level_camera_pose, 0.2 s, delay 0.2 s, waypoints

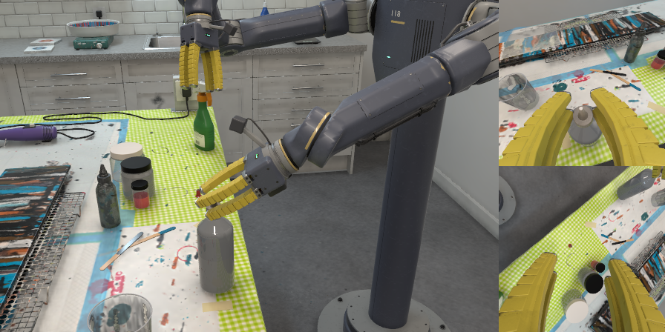R -121 325 1167, 4 91 -42, -59 -32 -74, 72. L -81 425 757, -84 55 3, 4 0 100, 27. Camera 610, 0 42 91, 100 1 0
R470581542504591458441468426072 L480606439416555503504500600027

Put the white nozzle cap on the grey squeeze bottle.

R471582537504591458441468426069 L482606439416555504504500600065
